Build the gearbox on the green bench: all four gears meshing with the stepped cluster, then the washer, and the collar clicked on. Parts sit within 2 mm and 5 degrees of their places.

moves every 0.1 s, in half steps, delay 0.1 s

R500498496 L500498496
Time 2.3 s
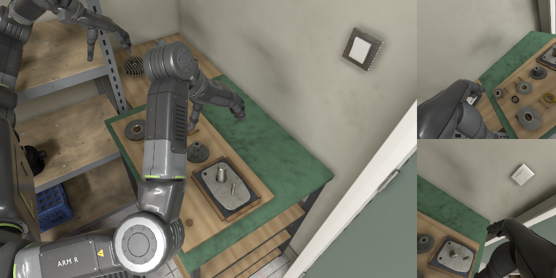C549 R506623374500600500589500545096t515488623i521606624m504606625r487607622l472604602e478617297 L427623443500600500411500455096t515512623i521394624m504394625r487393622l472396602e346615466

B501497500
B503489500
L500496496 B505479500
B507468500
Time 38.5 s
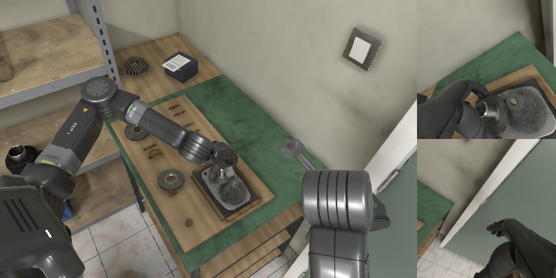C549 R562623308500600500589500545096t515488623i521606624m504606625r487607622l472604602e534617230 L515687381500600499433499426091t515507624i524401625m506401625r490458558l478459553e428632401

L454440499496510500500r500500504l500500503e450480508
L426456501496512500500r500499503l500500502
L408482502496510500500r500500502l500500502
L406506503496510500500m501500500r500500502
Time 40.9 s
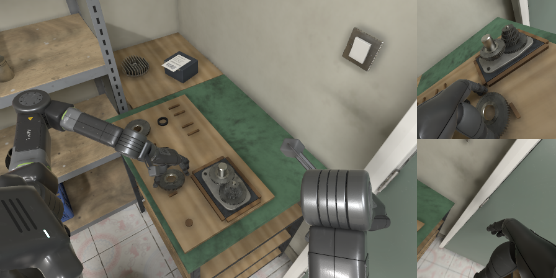C549 R562623308500600500589500545096t515488623i521606624m504606625r487607622l472604602e534617230 L473701382498599489416493447096t515510624i524397625m507396625r490459566l479461559e378643400

Lt500496500i500502500m500504500
Lt500494500i500504500m500506500
Lt500494500i500504500
Lt500494500i500504500m500506501
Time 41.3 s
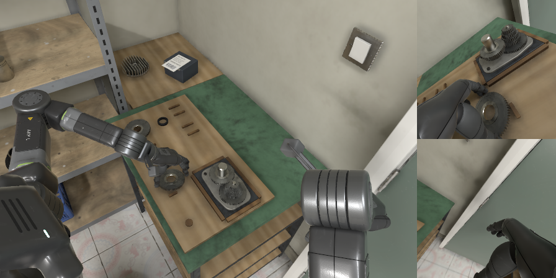C549 R562623308500600500589500545096t515488623i521606624m504606625r487607622l472604602e534617230 L473701381498599489416493447090t515505624i524401626m507399625r490459566l479461559e378643400

Lt500498501i500505500m500506501
Lm500506501
Li500501500
Lt501500500i500499500m500505500
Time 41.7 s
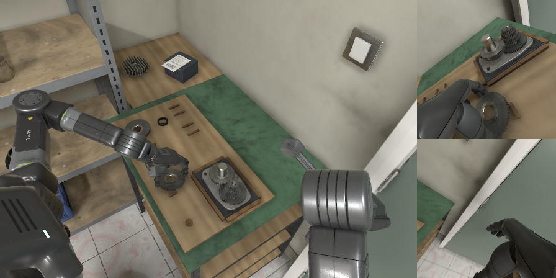C549 R562623308500600500589500545096t515488623i521606624m504606625r487607622l472604602e534617230 L473701381498599489416493447085t515504624i524405625m507403625r490459566l479461559e378643400

Lt500501500
Lm500505500
Lt500494501i499503500m499503500
Lt500482502i499509501m499508500r500500498l500500498
Lt501471500i499514501m499514499r500500497
Lt501470500i499515501m500516499l501500497
Li499515501r500500497
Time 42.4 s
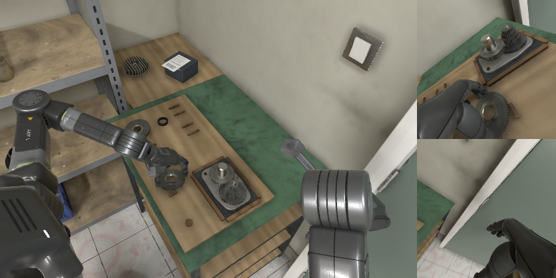C549 R561623308500600500589500545096t515488623i521606624m504606625r487607622l472604602e534617230 L473701381498599489416493447081t515501625i524405625m506405625r490459564l479461558e378643400

L500488498i499516501m500516499r500500497l501499498
L502476498l500500498
L512458497502502500500r500500497l500500498
L524446496504502500500
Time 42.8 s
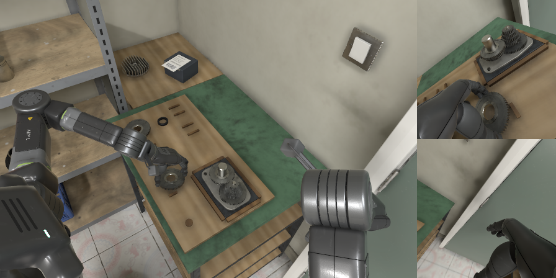C549 R562623308500600500589500545096t515488623i521606624m504606625r487607622l472604602e534617230 L473699381498599489416492446080t515501625i524406626m506406625r490459561l479460555e378643400

L544432497506500500500r500499497l500499498e551474518
L562428496506500500500e572462519
L576428497506500500500e585458516
L582434494506500500500r500499498l500499498
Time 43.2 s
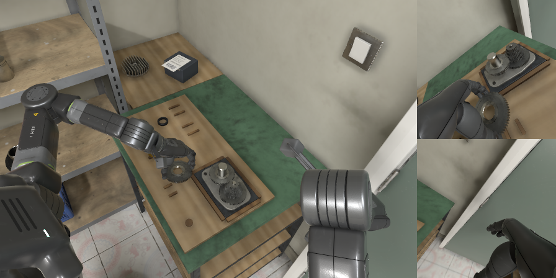C549 R561623308500600500589500545096t515488623i521606624m504606625r487607622l472604602e534617230 L481687382498600492415494447080t515501625i524406626m506406625r490459558l479459553e388639402

L586438494508500499500
L588442494508500499500
L588456496506500500500r499499499
L582472496506500498500
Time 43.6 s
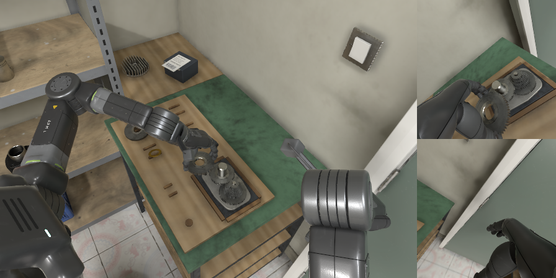C549 R562623308500600500589500545096t515488623i521606624m504606625r487607622l472604602e534617230 L499675381497600497415496447080t515501625i524406626m506406625r490458556l478458551e408630404

L566496495508500497500
L546514495508500497500e547492491
L524522496506500500500
L508516497504500498500
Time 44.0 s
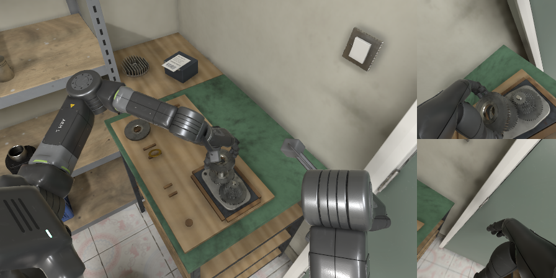C549 R562623308500600500589500545096t515488623i521606624m504606625r487607622l472604602e534617230 L513673381498600501415499447080t515501625i524406626m506406625r490457556l478458551e422627402

L500508498
L498500498502500500500
hold
hold
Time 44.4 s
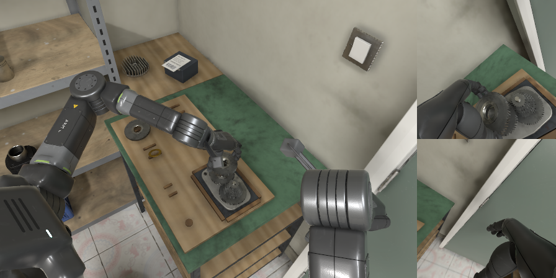C549 R561623308500600500589500545096t515488623i521606624m504606625r487607622l472604602e534617230 L515677381499600503415500447080t515501625i524406626m506406625r490457556l478458551e423628402

hold
L498500498t500471499
L498502496502500498500
L498506496
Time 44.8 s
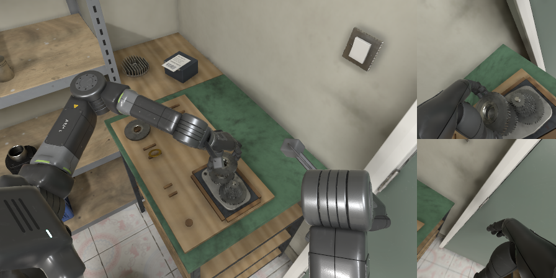C549 R562623308500600500589500545096t515488623i521606624m504606625r487607622l472604602e534617230 L515677381498600503415500447080t515501625i524406626m506406625r490457556l478458551e423628402

L498504498
L498506498
L500506496
L500510496
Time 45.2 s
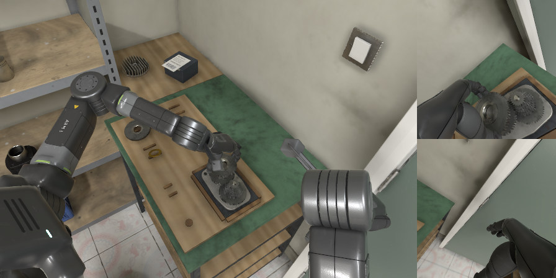C549 R562623308500600500589500545096t515488623i521606624m504606625r487607622l472604602e534617230 L514679381499600504415501447080t515501625i524406626m506406625r490457556l478458551e423629402

L500514498
L498518498
L498522498
L498522498
